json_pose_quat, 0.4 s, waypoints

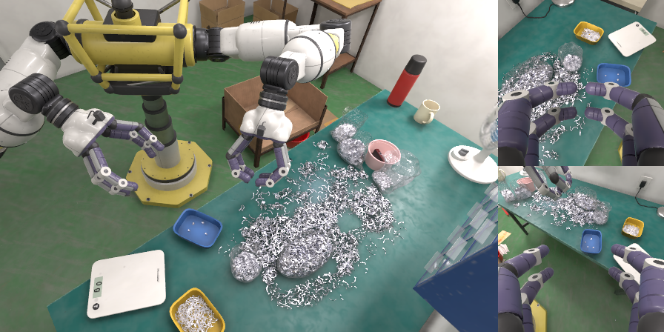R 691 114 211, 27 72 -63, 94 -34 2, 139, tips 29 -84 235, 29 81 235, -29 81 235, -29 -81 235. L 750 469 205, 56 -20 -81, -37 -93 -2, 15, tips 29 20 210, 29 -20 211, -29 -21 211, -29 20 211. Camera 1264 374 953, -61 9 -79, 6 100 6
{"right": {"position": [0.691, 0.114, 0.211], "rotation": [0.238, -0.736, -0.525, -0.356], "gripper": 0.139, "thumb": [0.029, -0.084, 0.235], "index": [0.029, 0.081, 0.235], "middle": [-0.029, 0.081, 0.235], "ring": [-0.029, -0.081, 0.235]}, "left": {"position": [0.750, 0.469, 0.205], "rotation": [0.047, 0.933, -0.181, 0.308], "gripper": 0.015, "thumb": [0.029, 0.020, 0.210], "index": [0.029, -0.020, 0.211], "middle": [-0.029, -0.021, 0.211], "ring": [-0.029, 0.020, 0.211]}}

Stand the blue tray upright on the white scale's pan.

{"right": {"position": [0.752, 0.197, 0.194], "rotation": [0.236, -0.748, -0.490, -0.379], "gripper": 0.133, "thumb": [0.029, -0.080, 0.235], "ring": [-0.029, -0.080, 0.235]}, "left": {"position": [0.736, 0.555, 0.234], "rotation": [0.066, 0.890, -0.144, 0.428], "ring": [-0.029, 0.021, 0.211]}}
